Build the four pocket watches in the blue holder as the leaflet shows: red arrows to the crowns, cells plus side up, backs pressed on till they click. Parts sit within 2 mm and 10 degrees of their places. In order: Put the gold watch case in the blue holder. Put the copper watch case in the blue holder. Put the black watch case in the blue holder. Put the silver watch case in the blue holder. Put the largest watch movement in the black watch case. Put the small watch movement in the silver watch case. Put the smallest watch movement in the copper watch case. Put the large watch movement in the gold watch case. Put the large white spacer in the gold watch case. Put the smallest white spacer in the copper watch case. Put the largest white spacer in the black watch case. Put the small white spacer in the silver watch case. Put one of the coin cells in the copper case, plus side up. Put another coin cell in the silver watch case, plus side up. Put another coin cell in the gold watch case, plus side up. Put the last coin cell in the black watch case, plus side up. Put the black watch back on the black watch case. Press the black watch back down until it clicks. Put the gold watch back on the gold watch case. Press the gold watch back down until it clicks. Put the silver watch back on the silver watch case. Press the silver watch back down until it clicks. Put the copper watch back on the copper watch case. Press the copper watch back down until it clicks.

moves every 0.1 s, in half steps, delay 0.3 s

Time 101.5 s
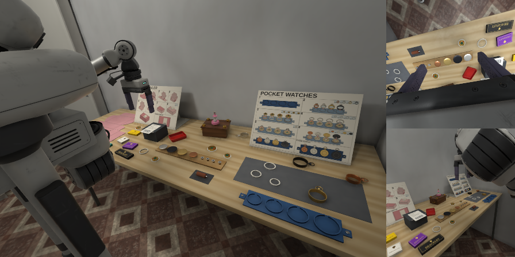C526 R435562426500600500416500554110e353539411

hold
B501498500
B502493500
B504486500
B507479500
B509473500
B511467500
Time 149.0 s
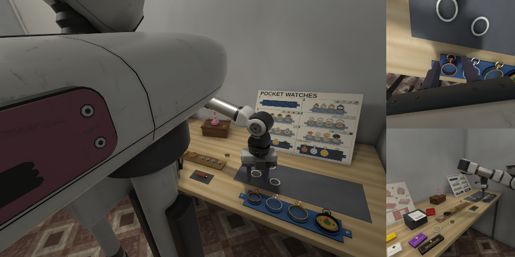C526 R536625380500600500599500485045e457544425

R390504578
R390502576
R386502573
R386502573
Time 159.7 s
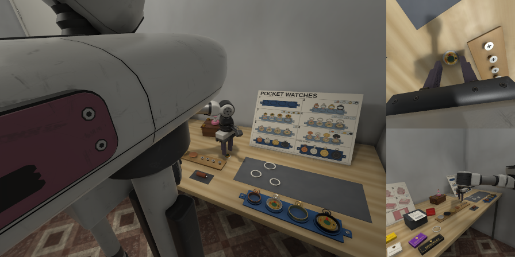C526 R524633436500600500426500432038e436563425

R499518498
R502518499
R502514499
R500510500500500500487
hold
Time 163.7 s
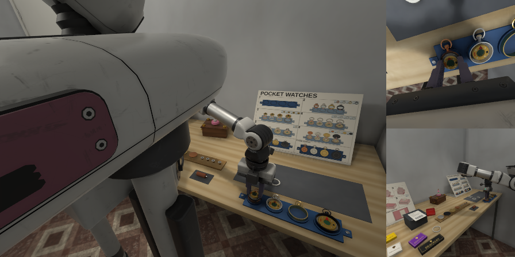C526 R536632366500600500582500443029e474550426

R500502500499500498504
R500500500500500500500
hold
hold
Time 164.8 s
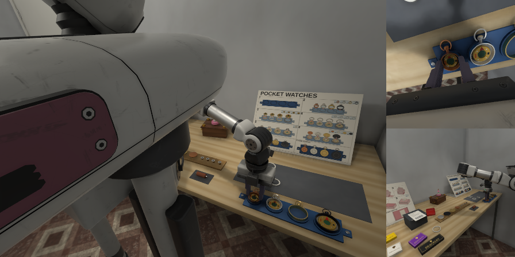C526 R536633366500600500582500443033e474550427

R500458500
R500470500
R500484500
hold
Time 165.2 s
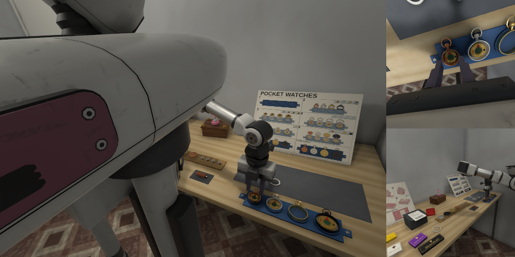C526 R536625366500600500582500443033e472546426

hold
hold
B501501503
B504503512
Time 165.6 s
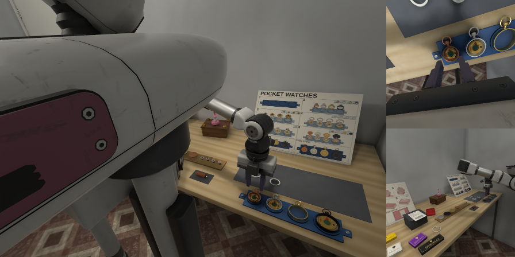C526 R536622366500600500582500443033e471545425

B508507525
B512511538
B515515550
B518517560
B520519568
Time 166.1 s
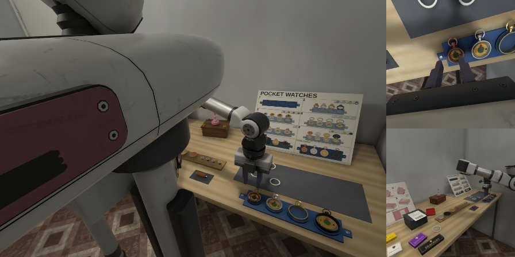C526 R532622373500600500585500447033e462545431

B522521573
B523522576
B523522576
B522521574
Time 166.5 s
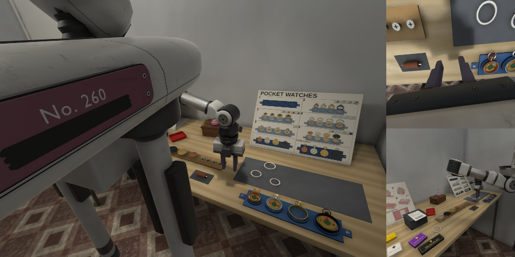C526 R513623400500600500593500463033e432545446

B520520569
B518518562
B516515553
B513512542
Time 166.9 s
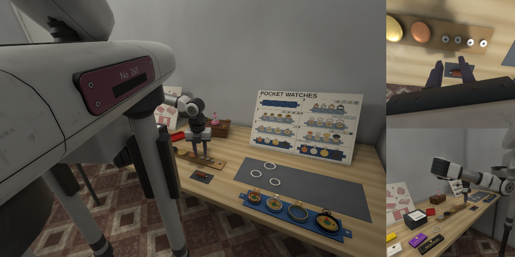C526 R484623428500600500599500484033e395545455

B509508530
B505504516
hold
hold
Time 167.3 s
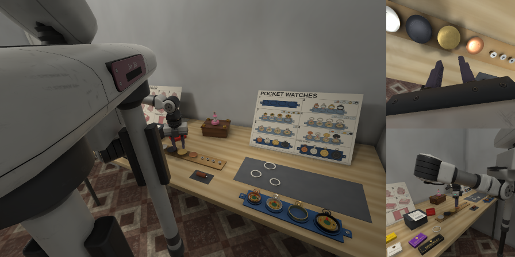C526 R461623443500600500600500499033e373545456

hold
hold
hold
R493492511500500500516
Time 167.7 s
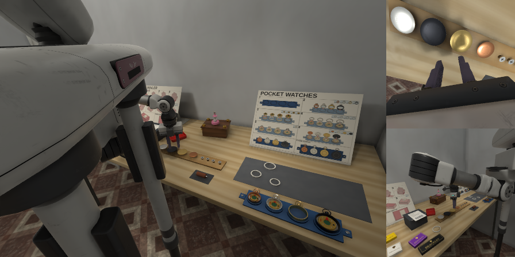C526 R459622444500600500600500500033e372545456

R485484523
R469474544
R457468561
R443462581
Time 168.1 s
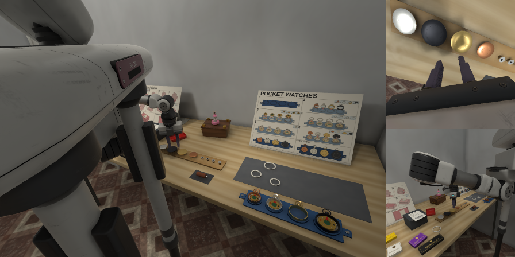C526 R458621446500600500600500500033e369545455

R432460596
R424464606
R419468608
R414474607e466516472
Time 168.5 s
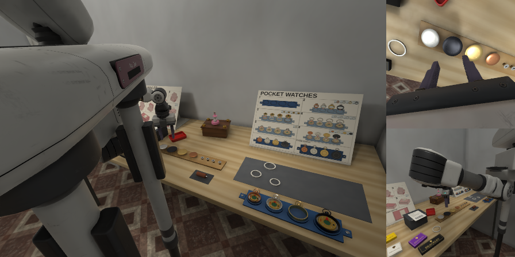C526 R446613462500600500600500500049e358545446

R412478608
R412484608
R412488606
R410494607
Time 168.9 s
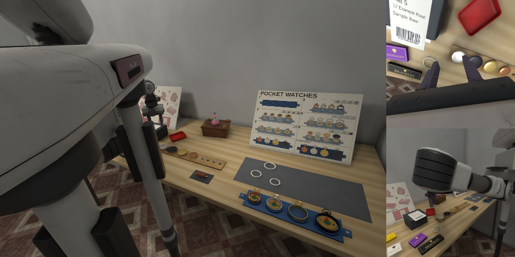C526 R428607484501600499600499500049e350548440

R411502610
R414512612
R418522610
R421536609
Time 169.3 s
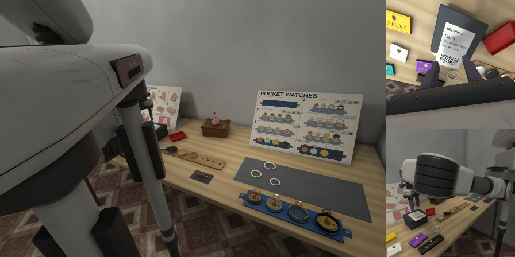C526 R409606506501600499600499500049e349551440

R425550607
R431562607
R436568603
R447572591503500503500
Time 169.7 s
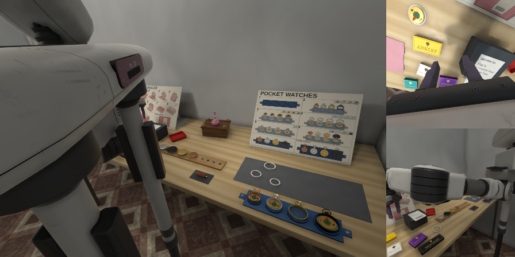C526 R392612529501600499600499500049e355557447

R457572572
R475560546
R490544525
R500524511
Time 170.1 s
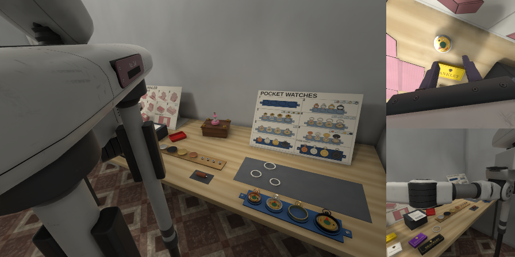C526 R380627547501600499600499500049e367567458

R501510504
hold
hold
hold
